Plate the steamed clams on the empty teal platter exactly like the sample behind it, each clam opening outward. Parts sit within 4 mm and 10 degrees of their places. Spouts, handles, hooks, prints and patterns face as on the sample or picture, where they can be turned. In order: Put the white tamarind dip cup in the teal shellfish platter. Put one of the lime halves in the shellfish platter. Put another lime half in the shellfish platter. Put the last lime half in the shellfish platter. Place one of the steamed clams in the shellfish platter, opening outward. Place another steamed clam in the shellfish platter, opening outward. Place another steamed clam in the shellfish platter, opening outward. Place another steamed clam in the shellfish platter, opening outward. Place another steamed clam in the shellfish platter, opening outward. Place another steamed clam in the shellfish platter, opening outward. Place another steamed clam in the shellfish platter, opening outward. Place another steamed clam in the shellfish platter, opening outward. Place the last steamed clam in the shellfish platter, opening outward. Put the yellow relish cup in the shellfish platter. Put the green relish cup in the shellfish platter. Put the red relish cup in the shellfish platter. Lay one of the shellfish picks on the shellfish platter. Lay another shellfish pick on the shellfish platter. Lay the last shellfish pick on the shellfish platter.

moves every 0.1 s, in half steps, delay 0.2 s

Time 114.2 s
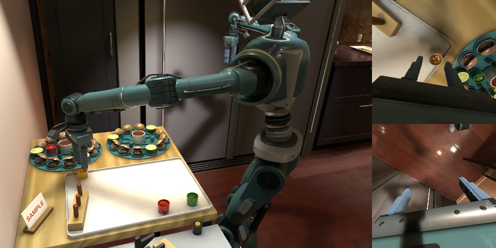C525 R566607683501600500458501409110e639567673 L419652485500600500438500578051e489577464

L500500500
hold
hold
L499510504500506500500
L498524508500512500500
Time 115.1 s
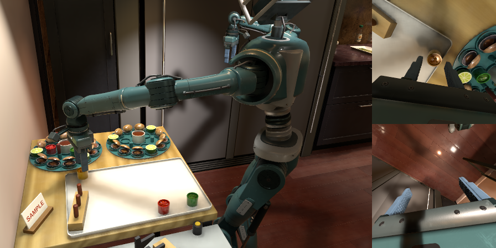C525 R567607683501600500458500409110e639567674 L419656487500600500444500583051e488579466

L500516500
hold
hold
L498500500500500500482
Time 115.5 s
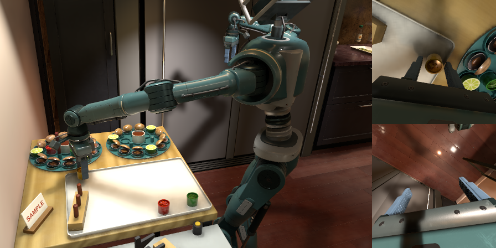C525 R567607683501600500458500409110e639567674 L419663487500600500447500585051e487582468

hold
hold
hold
hold
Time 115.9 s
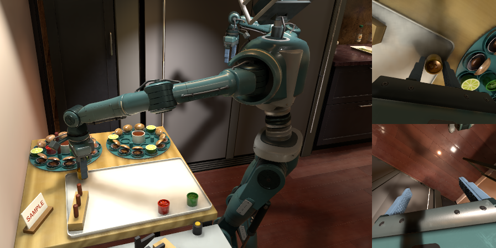C525 R567607683501600500458500409110e639567674 L419663487500600500448500585037e487582469

hold
L502480500500500500496
L503458505
L513438523500496500500
L525432545500490500500
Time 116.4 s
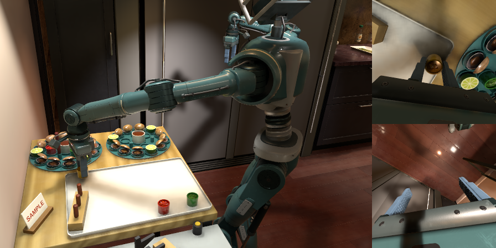C525 R567607683501600500458500409110e639567674 L419660487500600500447500585035e488582468

L540442569500488500500
L549462583500486500500
L553480590500486500500
L555492592500486498500e493486515
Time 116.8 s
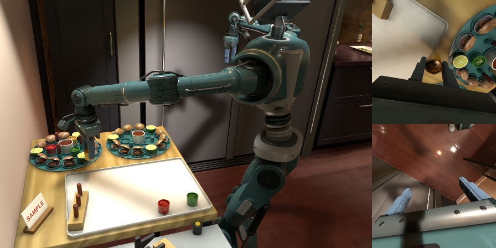C525 R567607683501600500458500409110e639567674 L425648498499600500442500581035e490575463

L556498595500488498500e488484524
L556500595500488500500
L554500594500486500500
L554502594500486500500
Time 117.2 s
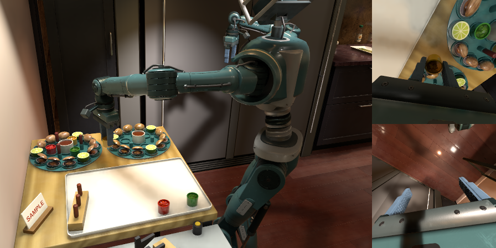C525 R567607683501600500458500409110e639567674 L437646517500600500435500576035e489571466

L554502594500486500500
L554502594502486500500
L554502594502486498500
L554502594500486500500
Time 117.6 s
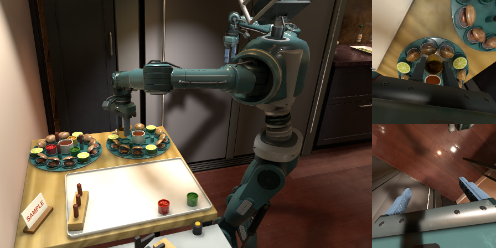C525 R567607683501600500458500409110e639567674 L448646537499600499427500568035e485570474

L554502594500486500500e486492571
L553504590500488500500
L541508571500490500500
L530512548500492500500
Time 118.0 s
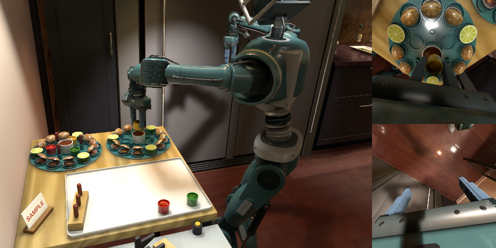C525 R567607683501600500458500409110e639567674 L461647559500600499420500560035e481569491

L513510523
L505502507
L500500500
hold
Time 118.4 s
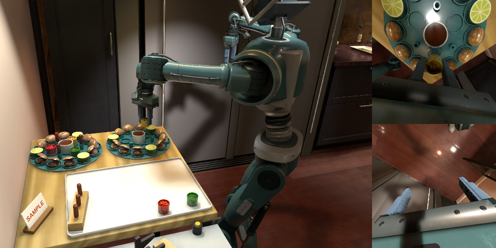C525 R567607683501600500458500409110e639567674 L465649566500600499418500557035e481570496

L498504500
L500522500
L500542500
L500552498
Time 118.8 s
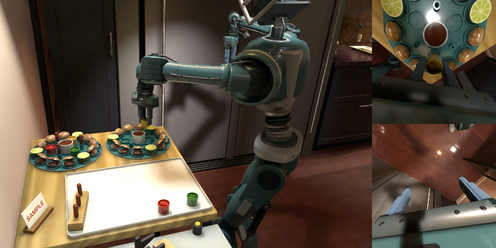C525 R567607683501600500458500409110e639567674 L465650566500600499418500557035e481571497

L500548500
L500538500
L500524500500500500511
L500512500
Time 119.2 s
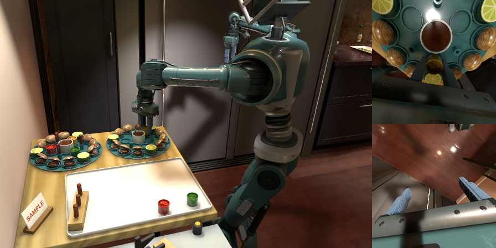C525 R567607683501600500458500409110e639567674 L465660566500600499418500557035e480577499

hold
hold
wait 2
L500480500
L501456496
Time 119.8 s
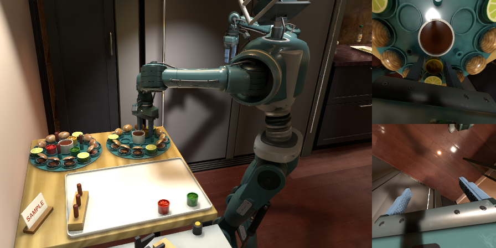C525 R567607683501600500458500409110e639567674 L465662566500600499418500557046e480578499

L502430480500504500500
L503418458500508500496
L507426432500512500500
L512446410500512500500e519468406
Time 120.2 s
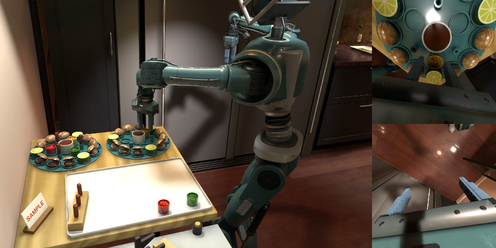C525 R567607683501600500458500409110e639567674 L465654564500600499419500558046e481573495

L517468397500512498500e527480398
L521482392500512498500e536490395
L525494391498512500500
L526500393498512500500
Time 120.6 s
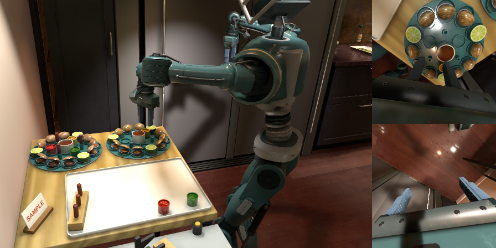C525 R567607683501600500458500409110e639566674 L468641547499600500424499565042e485566476

L530502394500514498500
L534502395500514498500
L538502396498512500500
L540504396498512500500
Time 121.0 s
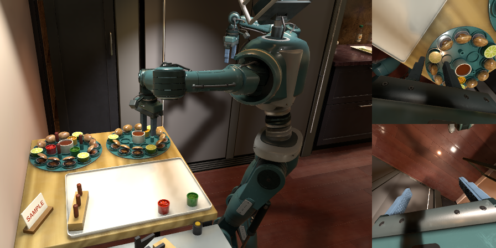C525 R567607683501600500458500409110e639567674 L474641521500600501431499573042e500569449

L543504399500512500500
L547502400500512500500
L551502401500512500500
L553502403498512498500e626546451
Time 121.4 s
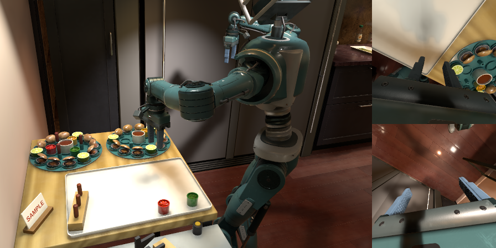C525 R567607683501600500458500409110e639567674 L483641500499600501438499579042e521576432

L557502404498512498500
L560504407500512500500
L564506408500512500500
L566508410500514498500e639520503
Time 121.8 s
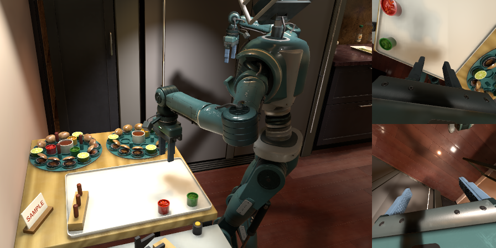C525 R567607683501600500458500409110e639566674 L493642482500600500445499583042e542583425

L565520414498514498500e628516515
L562532424498512500500
L545542449500510500500
L525542473500508500500e533482508
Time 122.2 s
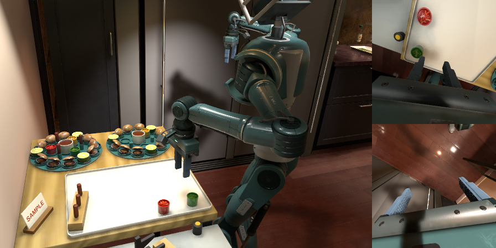C525 R567607683501600500458500409110e639567674 L507644463500600501453499588042e572588425

L509528490
hold
hold
hold
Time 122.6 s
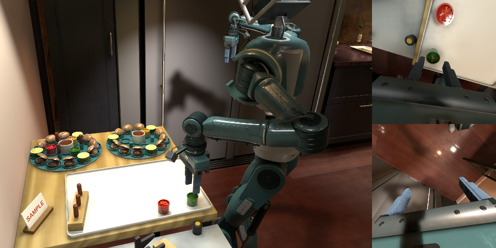C525 R567607683501600500458500409110e639566674 L513652456500600500458499591042e582586427

hold
L500510500500502500508
L502524498500504500500e491484496
L502538498500506500500e483474492
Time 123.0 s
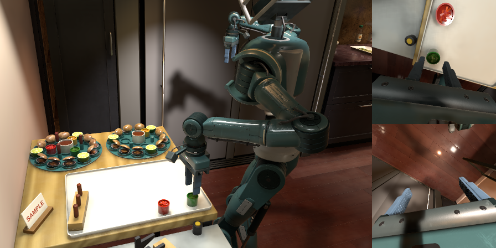C525 R567607683501600500458500409110e639566674 L513652456500600500458500591042e582586427

L502546500498508500500
L500540500
L500530500500502500500
hold
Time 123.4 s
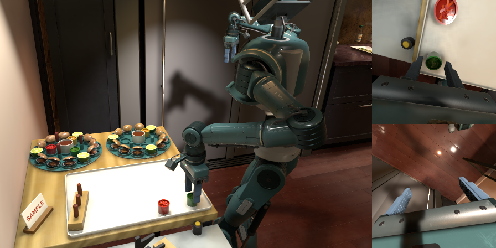C525 R567607683501600500458500409110e639567674 L514660456500600500462500593050e579583426

L500504500
hold
L502500500500500500482
hold
L500500500
